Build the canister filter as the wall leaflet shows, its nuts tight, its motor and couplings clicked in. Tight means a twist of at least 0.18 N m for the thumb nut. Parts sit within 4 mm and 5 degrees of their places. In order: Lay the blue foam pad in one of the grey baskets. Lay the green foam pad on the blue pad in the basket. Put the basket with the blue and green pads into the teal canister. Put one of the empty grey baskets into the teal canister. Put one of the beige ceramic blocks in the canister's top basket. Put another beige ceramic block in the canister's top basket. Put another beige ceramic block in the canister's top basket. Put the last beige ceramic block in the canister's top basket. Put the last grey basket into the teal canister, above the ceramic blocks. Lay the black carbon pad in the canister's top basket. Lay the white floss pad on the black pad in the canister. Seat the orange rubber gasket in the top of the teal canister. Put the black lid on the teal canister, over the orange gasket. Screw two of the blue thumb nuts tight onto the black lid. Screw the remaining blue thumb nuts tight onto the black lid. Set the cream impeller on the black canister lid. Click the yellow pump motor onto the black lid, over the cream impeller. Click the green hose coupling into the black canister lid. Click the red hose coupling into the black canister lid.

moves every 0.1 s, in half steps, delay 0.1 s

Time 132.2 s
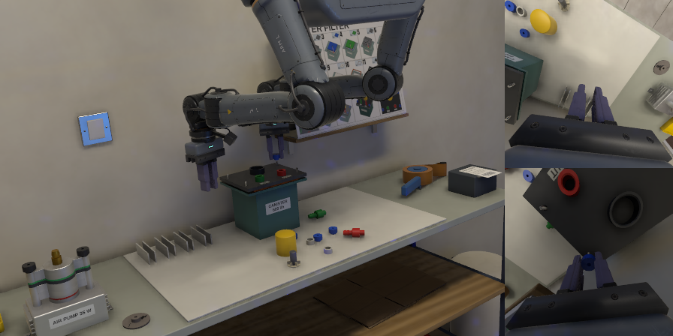C515 R508611670500600501400500497024e586550624 L461606586500600500430500428016e527544524

L549540528500508500500
L565552539502510499500
L576558543502512499500
L580558545502512499500
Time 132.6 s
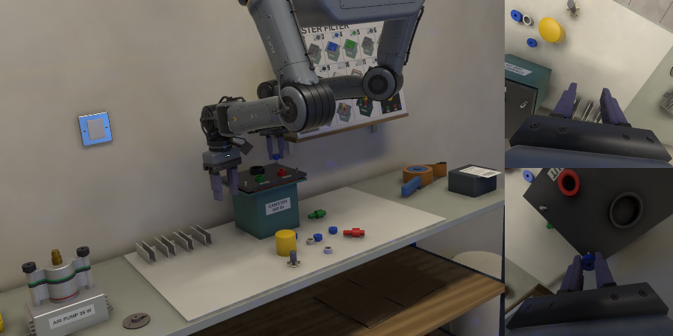C515 R508611670500600500400500497024e586550624 L472615592501600500426501433044e521544518

R500500500 L581556544502512499500
L582554545504512499500
L581554544504512499500
L581554544504510499500
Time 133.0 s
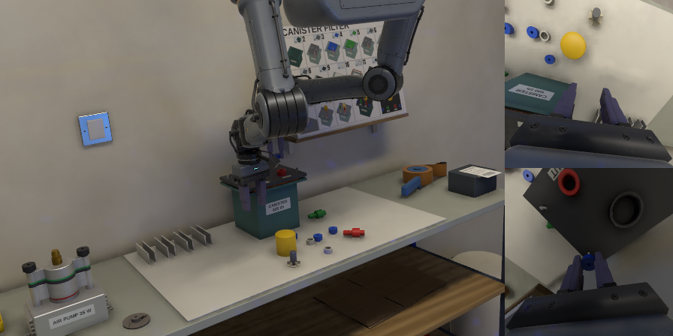C515 R508611670500600501400500497024e586550624 L491628602501600502420501440044e509546516

L581556544504510502500
L579558540504510502500
L566564537500508500500
L555566536494506499500
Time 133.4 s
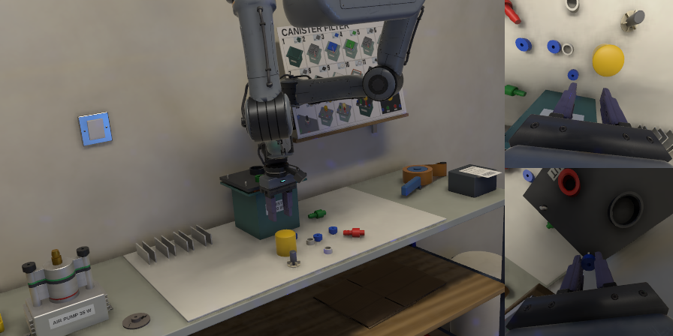C515 R508611670500600501400500497024e586550624 L508641611499600504416502446044e502549525

L535552529
L515534516497500500500
L504518502
hold
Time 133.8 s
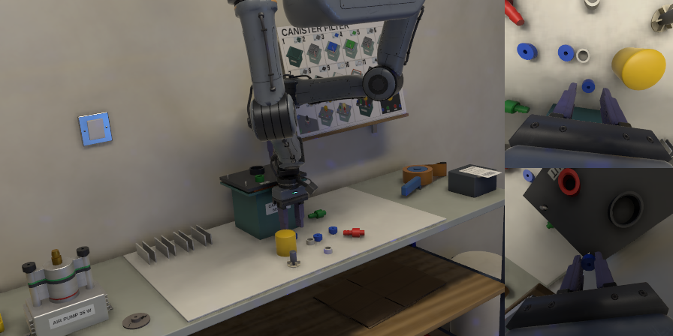C515 R508611670500600500400500497024e586550624 L514651616500600500415500448044e505552537

hold
L500514500
L500528500
L500532500
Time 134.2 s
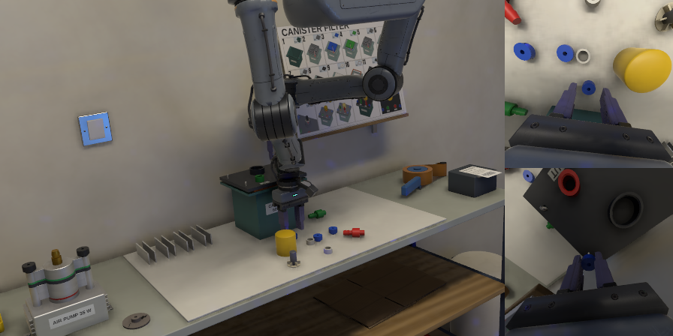C515 R508611670500600500400500497024e586550624 L514654616500600500415500447044e506552539

L500530500
L500520500
hold
hold
